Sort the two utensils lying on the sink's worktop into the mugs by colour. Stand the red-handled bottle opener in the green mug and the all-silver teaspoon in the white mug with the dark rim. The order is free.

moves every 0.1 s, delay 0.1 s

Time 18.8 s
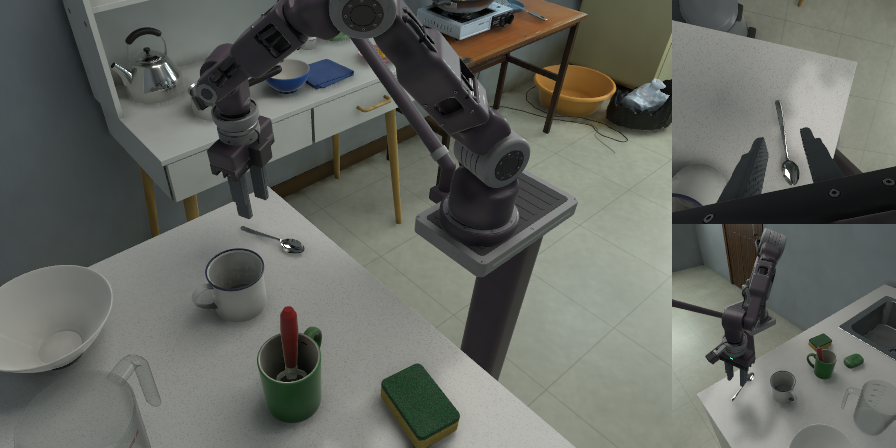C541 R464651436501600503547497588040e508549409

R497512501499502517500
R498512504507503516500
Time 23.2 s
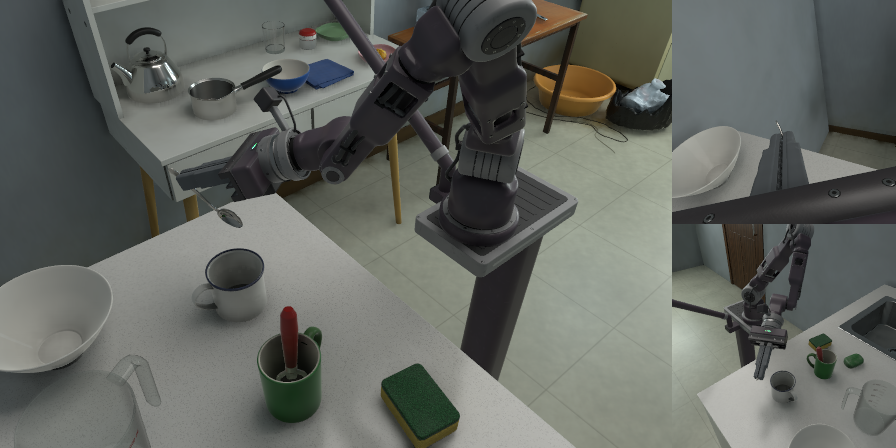C541 R444620412408531524526503596001e536550376

R509494467507498518500
R514495468507498516500
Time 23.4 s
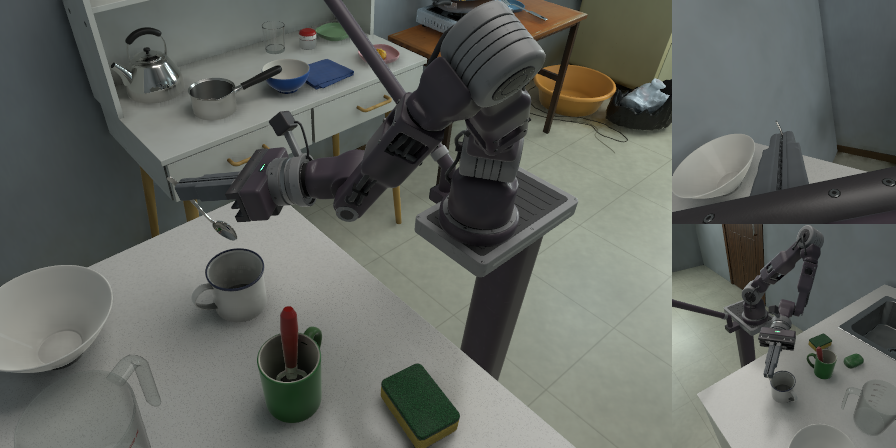C541 R445619406405518524525502597001e538558367

R516497470505499513500
R511498480503500508500
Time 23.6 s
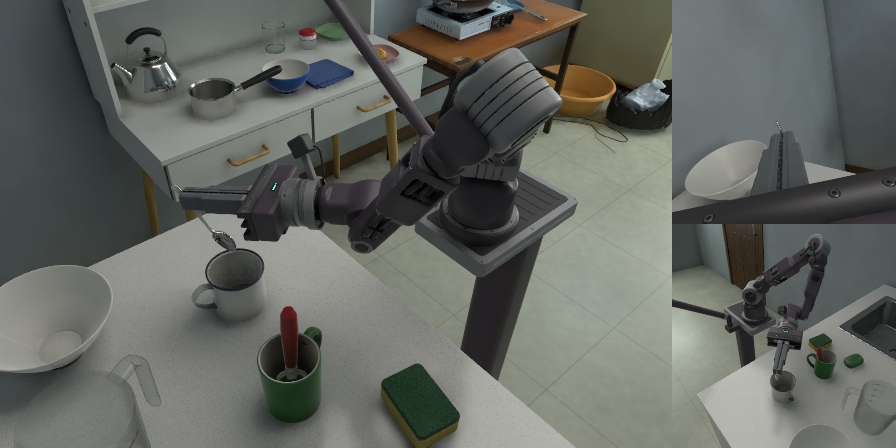C541 R449618400403508524524500597001e542564360

R504499491
hold
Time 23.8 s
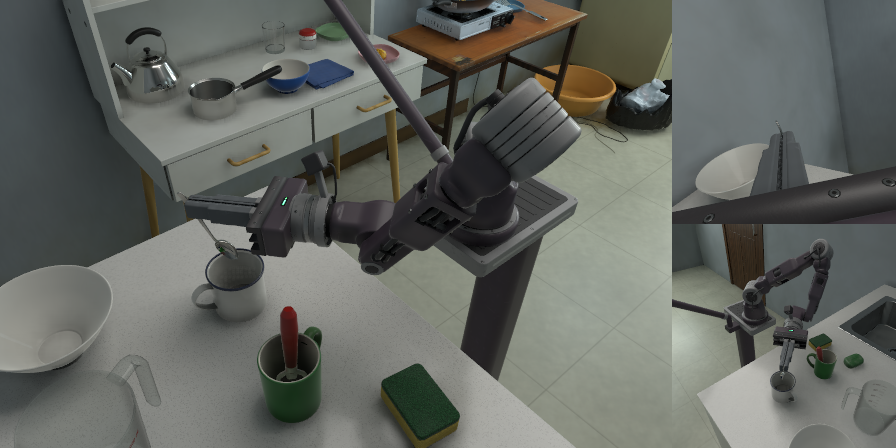C541 R450618397403505524524500597001e544566358

hold
R500513501
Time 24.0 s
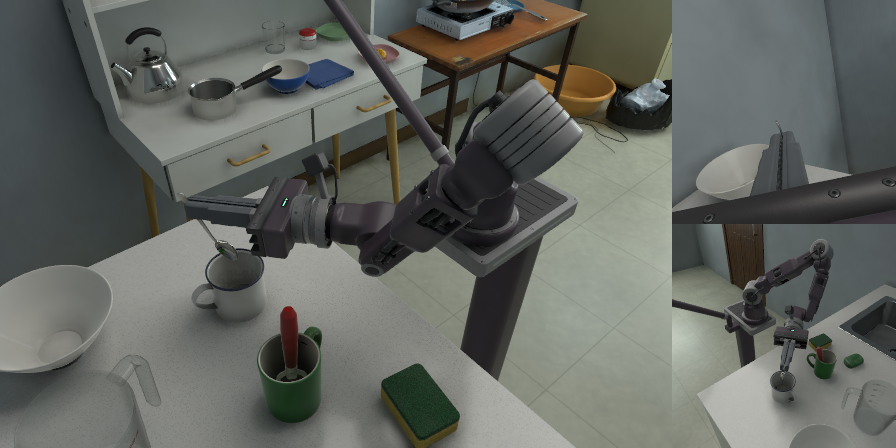C541 R450618397403505524524500597001e544566358

R500527501
R501538500
